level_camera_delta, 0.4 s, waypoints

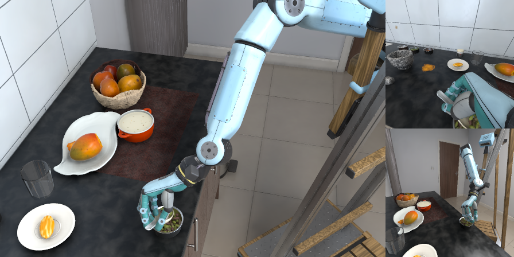R -104 849 601, -19 83 -53, -96 -5 26, 9, tips 15 31 125, 21 56 126, 5 55 126, -12 55 122, -28 51 109. Camera 953, 0 67 74, 100 1 0

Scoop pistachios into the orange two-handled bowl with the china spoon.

R501483501468500513491t499513496i499492497m500498498r500497499l500500500
